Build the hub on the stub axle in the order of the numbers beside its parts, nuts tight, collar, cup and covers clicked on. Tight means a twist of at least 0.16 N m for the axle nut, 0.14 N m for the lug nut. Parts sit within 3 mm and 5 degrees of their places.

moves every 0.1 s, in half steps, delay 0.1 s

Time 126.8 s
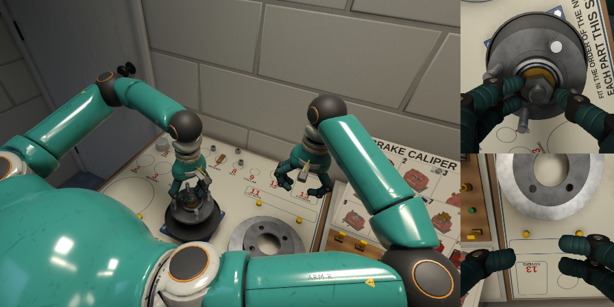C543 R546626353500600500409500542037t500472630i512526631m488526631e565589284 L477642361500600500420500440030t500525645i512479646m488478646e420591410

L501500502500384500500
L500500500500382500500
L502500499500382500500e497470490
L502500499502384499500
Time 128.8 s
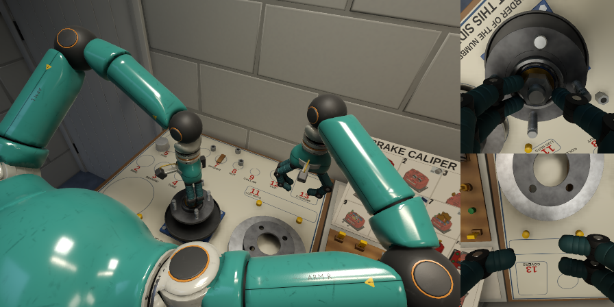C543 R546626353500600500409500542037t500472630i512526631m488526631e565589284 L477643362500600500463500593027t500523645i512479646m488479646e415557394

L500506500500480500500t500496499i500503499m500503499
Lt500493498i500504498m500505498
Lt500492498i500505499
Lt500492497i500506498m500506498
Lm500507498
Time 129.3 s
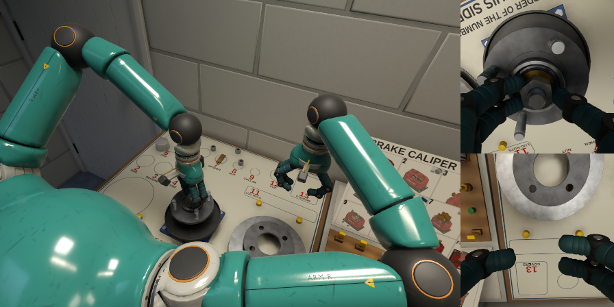C543 R546626353500600500409500542037t500472630i512526631m488526631e565589284 L476645362500600500439500579025t500522645i512480646m488480646e415555392

L501500502500508500500
L503500501500548500500t500492498
L503500501500590500500i500507498
L503500501500612500500t500490497m500508498
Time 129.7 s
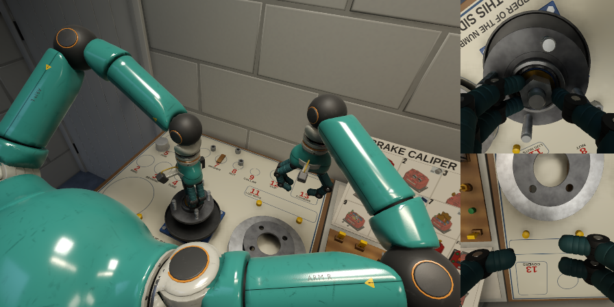C543 R546626353500600500409500542037t500472630i512526631m488526631e565589284 L477645362500600500451500587024t500522645i512480646m488481646e416557393

L503500501500616500500t500489496i500508498m500509497
L503500501500616500500t500488496i500509498e503532523
L504500500498616501500m500510497
L504500498498618501500
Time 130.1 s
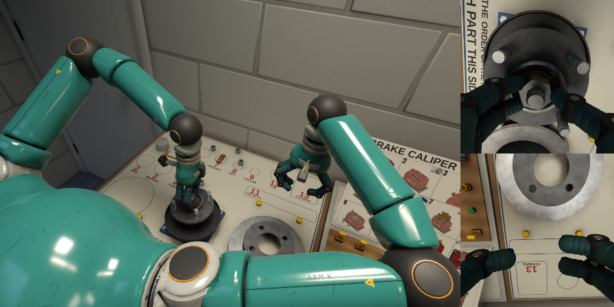C543 R546626353500600500409500542037t500472630i512526631m488526631e565589284 L477645362500600500534500594024t500521645i512480646m488480646e416564400

L504500498499618498500
L504500498499616498500e503528514
L504500498500616500500
L504500498500616500500
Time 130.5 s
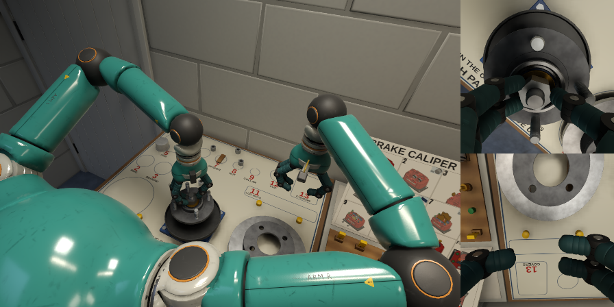C543 R546626353500600500409500542037t500472630i512526631m488526631e565589284 L477645362500600500598500522023t500520645i512480646m488480646e417572404

L502500499497616499500
L502500499497616499500e502528512
L502500499500616500500
L501500497500616500500
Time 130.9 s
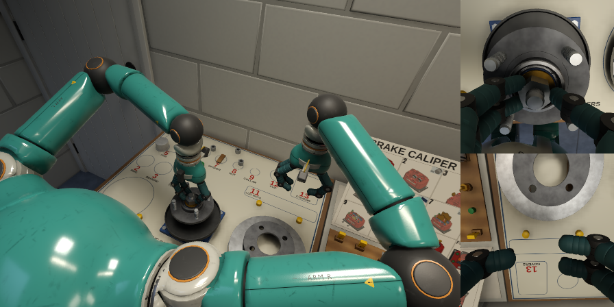C543 R546626353500600500409500542037t500472630i512526631m488526631e565589284 L477645361499600499579500438023t500520645i512481646m488480647e418579407

L502500499499618498500e504524507
L500500500499618498500
L500498500500616500500
L500498500500616500500
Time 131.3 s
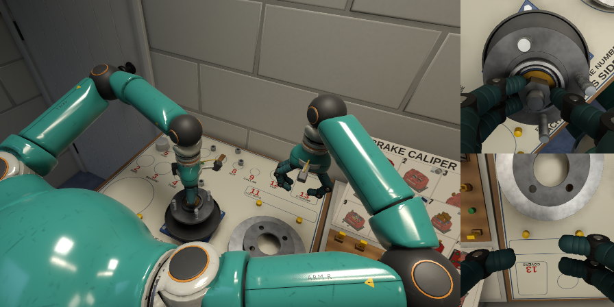C543 R546626353500600500409500542037t500472630i512526631m488526631e565589284 L477645361500600500501500400023t500520645i512482646m488480646e419585409

L500500500498616501500t500491497i500506498e501520506
L501500502500618500500t500489496i500507497
L501500502500616500500
L501500502500616500500i500506498
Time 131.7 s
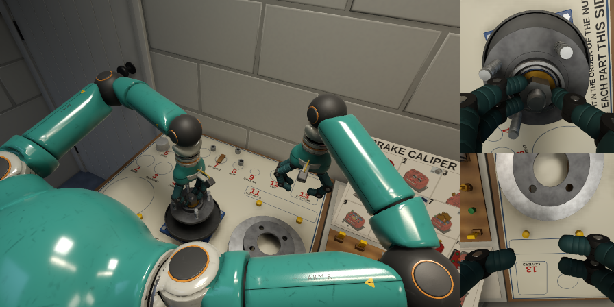C543 R546626353500600500409500542037t500472630i512526631m488526631e565589284 L476645361500600500423500436023t500521645i512483646m488481646e420590410

L501498502500608500500t500491497i500504499m500507498
L501498502500568500500t500497499i500501499m500502499
L501496502500524500500t500501500i500499500m500499500
Lt500502500i500498500m500497500
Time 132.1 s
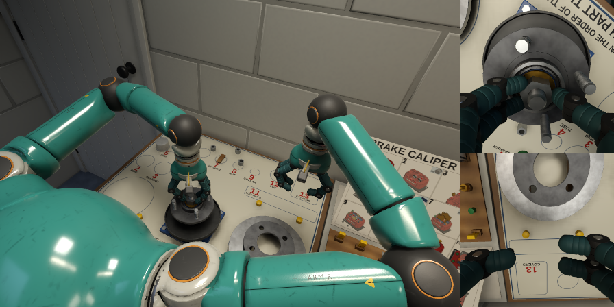C543 R546626353500600500409500542037t500472630i512526631m488526631e565589284 L476645361500600500400500493024t500523645i512482646m488481646e421595410

L501494502500490500500i500498500
L500490500500450500500i500498500e496478497
L501488497500408500500e495468496
L501492497500388500500e496468493
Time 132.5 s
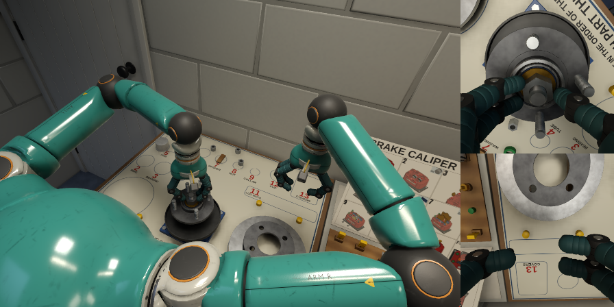C543 R546626353500600500409500542037t500472630i512526631m488526631e565589284 L476644362500600500405500468029t500525645i512480646m488478646e420593410

L500496500500384500500i500498500m500499500
L500500500500384500500i500497500
L500500500500384500500i500497501m500499500
L502500499500384500500m500499500
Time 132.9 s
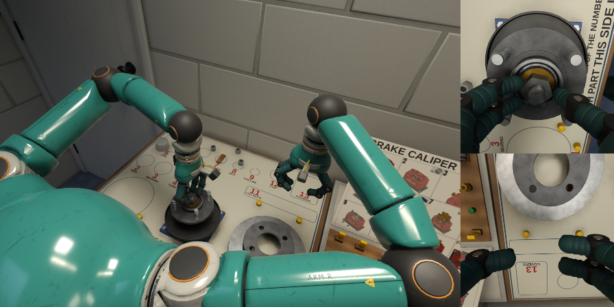C543 R546626353500600500409500542037t500472630i512526631m488526631e565589284 L477643361500600500464500407030t500524645i512478646m488477646e419587409

L502500499500384500500e495470491
L502500499500382500500
L501500502500384500500
L501500502500384500500
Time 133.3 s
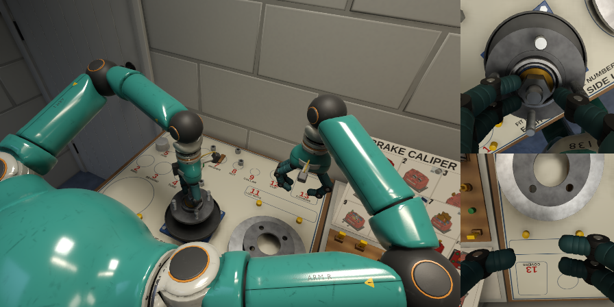C543 R546626353500600500409500542037t500472630i512526631m488526631e565589284 L477643361500600500550500413031t500524645i512476647m488477647e418581407

L501500502502384499500e496470488
L500500500503384501500
L500500500500384500500e494464485
L501500502500384500500
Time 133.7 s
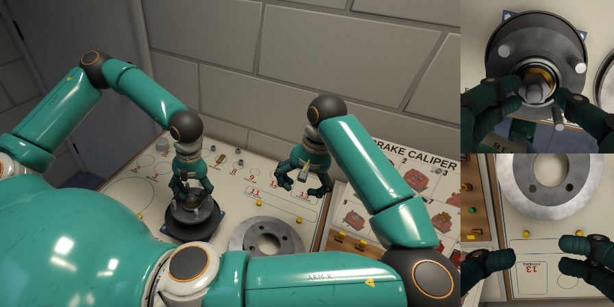C543 R546626353500600500409500542037t500472630i512526631m488526631e565589284 L477643361500600500599500484031t500524645i512476647m488477647e418575405

L499500503500382500500
L498500501500382500500
L498500501500384500500e493464479
L498500501500384500500
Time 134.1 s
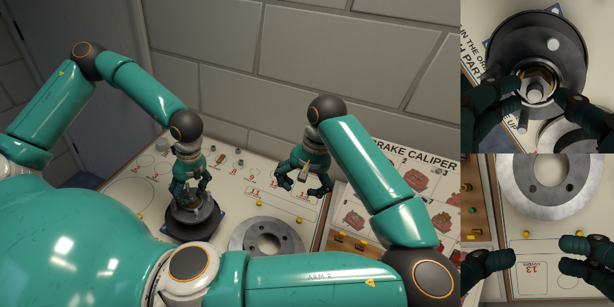C543 R546626353500600500409500542037t500472630i512526631m488526631e565589284 L477643362500600500575500566031t500524645i512476647m488477647e416568402

L498500501501384502500
L498500501501384502500
L500502500502384499500t500496500i500505500m500504500
L499508498502384499500m500505500
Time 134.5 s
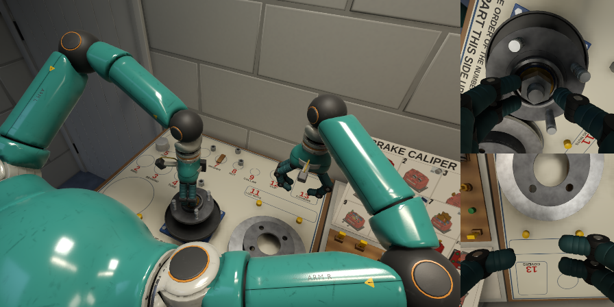C543 R546626353500600500409500542037t500472630i512526631m488526631e565589284 L477643362500600500496500600031t500524645i512476647m488477647e415560396

L497516499500392500500t500496500i500506500e505466466
L498514501500434500500t500499500i500501500m500501500e506480477
Lt500494498i500504498m500503499
Lt500493497i500505498m500504498
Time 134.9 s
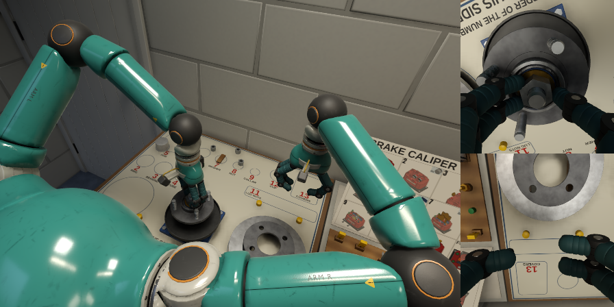C543 R546626353500600500409500542037t500472630i512526631m488526631e565589284 L476645362500600500438500579026t500523646i512480647m488480647e416553390

L501500502500502500500t500491497i500506498m500506498
Lt500491497i500507498m500507498
Lt500490497i500508498m500508498
L502500499500508500500i500509498
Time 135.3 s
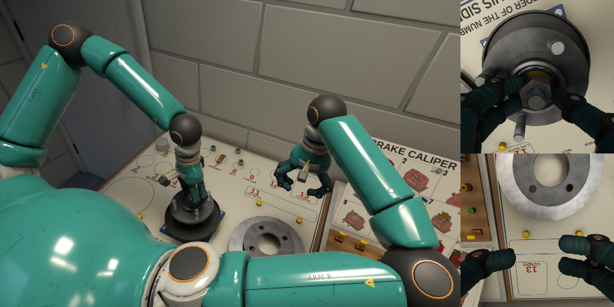C543 R546626353500600500409500542037t500472630i512526631m488526631e565589284 L476645362500600500439500579024t500521645i512480646m488480646e416554390

L503498501500544500500t500489497m500509498
L503498501500582500500t500488496i500509497m500509497
L503500501500600500500t500486496i500509497
L503500501498606501500t500486495i500510496m500510496
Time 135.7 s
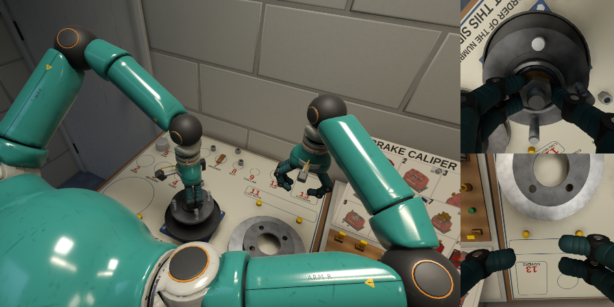C543 R546626353500600500409500542037t500472630i512526631m488526631e565589284 L477645362500600500476500597024t500521645i512481647m488481646e416557393

L503500501498608501500t500485494i500511496m500511496
L504500500499608498500e502530521
L504498498499606498500t500486495
L504498498500606500500t500485495i500513496m500513496
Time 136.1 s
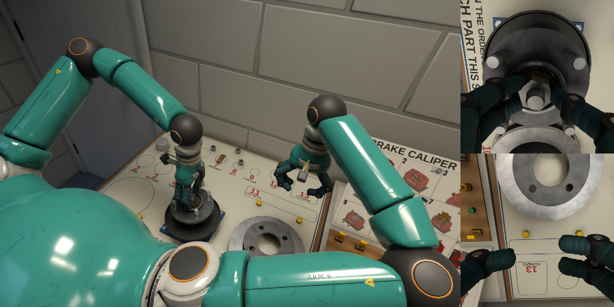C543 R546626353500600500409500542037t500472630i512526631m488526631e565589284 L477645362500600500545500589023t500520645i512481647m488480646e416564399

L504498498500606500500
L504498498499608498500e504530516
L502498499497606499500t500485494
L502498499500606500500
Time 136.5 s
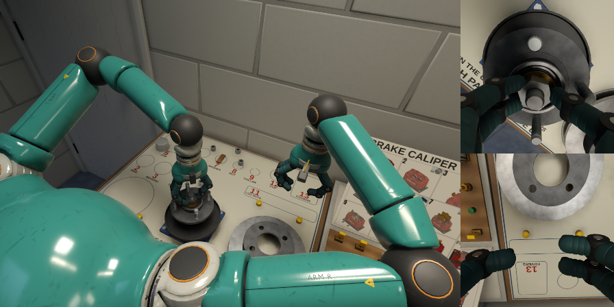C543 R546626353500600500409500542037t500472630i512526631m488526631e565589284 L477645362500600500598500519023t500520645i512480647m488480647e417571403

L501498497500606500500t500488495i500511496m500512496e505522509
L501498497500608500500t500489496i500510497m500511496
L502498499500606500500t500488495i500511496m500512496
L502498499498606501500t500489496i500510497m500511496
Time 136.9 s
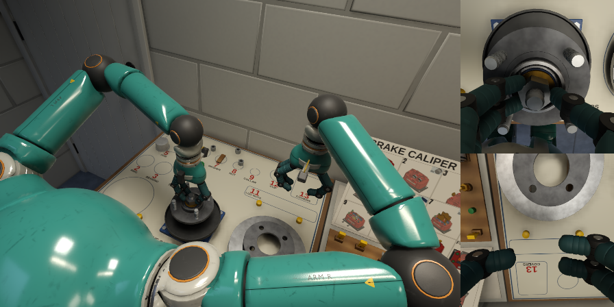C543 R546626353500600500409500542037t500472630i512526631m488526631e565589284 L477646361499600500581501442023t500520645i512481647m488480647e418577406

L502498499497606499500t500488495i500511496m500512496e502522508
L500498500499604498500t500486495i500512496m500513496
L500498500500584500500t500485494m500514495
L500498500500564500500
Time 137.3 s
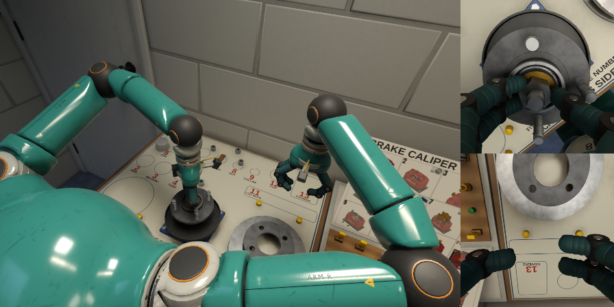C543 R546626353500600500409500542037t500472630i512526631m488526631e565589284 L477646361500600500517500401022t500520645i512482646m488480647e419583408

L500498500500558500500t500490497i500507498m500510497
L500498500500556500500t500488495i500508497m500511496
L500498500500554500500t500486495i500509497m500512496
L500500500500554500500t500484494i500510497m500513496e499506503
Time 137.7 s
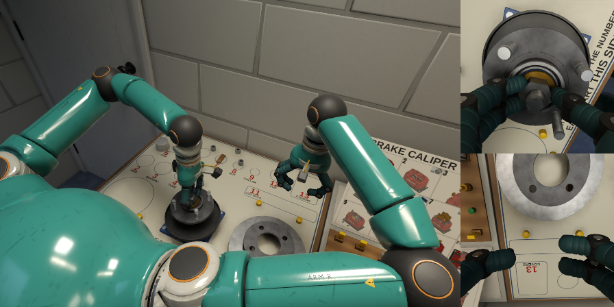C543 R546626353500600500409500542037t500472630i512526631m488526631e565589284 L477646361500600500474500404023t500521645i512482646m488480646e419586409

L500500500500556500500
L499498503498552501500m500513495
L499500503498540501500
L499500503500528500500
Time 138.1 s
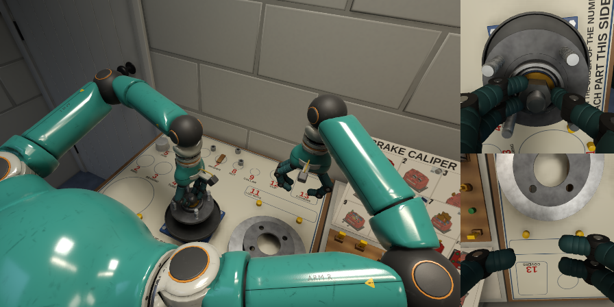C543 R546626353500600500409500542037t500472630i512526631m488526631e565589284 L477646361500600499439499421022t500521645i512484646m488481646e420588409

L500500500500488500500
hold
hold
Li500506498
